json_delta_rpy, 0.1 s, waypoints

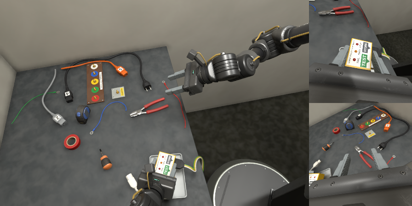R 549 -78 193, 80 24 -55, 28 -96 -1, 56. L 466 173 86, 12 -81 -58, -99 -15 1, 59. Base. Camera 350 376 849, 28 -46 -84, -90 -43 -7

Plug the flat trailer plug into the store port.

{"right": {"position": {"x": 0.0, "y": -0.7, "z": -0.1}, "rotation": {"roll": -0.4, "pitch": 0.0, "yaw": -0.8}}, "left": {"position": {"x": -4.5, "y": 0.1, "z": -38.0}, "rotation": {"roll": -0.1, "pitch": 0.0, "yaw": 0.0}, "grip": 0.45}, "base": {"forward": 0.6, "left": 0.0, "turn_left": 0.0}}
